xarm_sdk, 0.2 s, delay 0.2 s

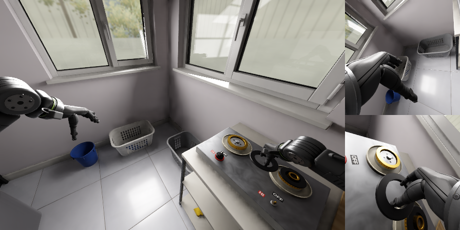R 551 -309 913, 0 0 -100, 99 -12 0, 31, tips 14 6 107, 13 65 108, 5 36 62, -8 34 56, -18 33 50. L 388 418 1085, 0 0 -100, -100 0 0, 81, tips 13 10 103, 18 -89 104, 3 -90 105, -11 -90 102, -24 -88 86. Base. Camera 141 23 1373, 80 19 -56, 23 -97 0
right.set_servo_cartesian([551.4, -308.6, 913.2, 179.8, 0.0, 83.1])
right.set_gripper_position(332)
right.move_thumb(14.4, 6.4, 106.9)
right.move_index(13.4, 64.6, 108.2)
right.move_middle(5.1, 36.4, 62.3)
right.move_ring(-8.0, 33.7, 55.7)
right.move_little(-18.0, 32.6, 50.4)
left.set_servo_cartesian([387.9, 417.6, 1085.3, 179.8, -0.2, -90.1])
left.set_gripper_position(850)
left.move_thumb(12.6, 10.4, 103.3)
left.move_index(17.7, -89.1, 104.2)
left.move_middle(3.3, -89.6, 105.2)
left.move_ring(-10.5, -90.1, 102.1)
left.move_little(-23.6, -87.9, 85.7)
base.move(0.0, 0.0, 0.0)

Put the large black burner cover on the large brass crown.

right.set_servo_cartesian([550.7, -308.9, 914.1, 179.8, -0.1, 83.1])
right.set_gripper_position(850)
right.move_thumb(13.5, -35.9, 88.0)
right.move_index(12.9, 112.5, 88.2)
right.move_middle(5.1, 36.4, 62.8)
right.move_ring(-8.0, 33.7, 55.8)
right.move_little(-17.9, 33.4, 49.7)
left.set_servo_cartesian([387.0, 417.4, 1085.8, 179.9, -0.1, -90.0])
base.move(30.6, 54.4, 1.4)
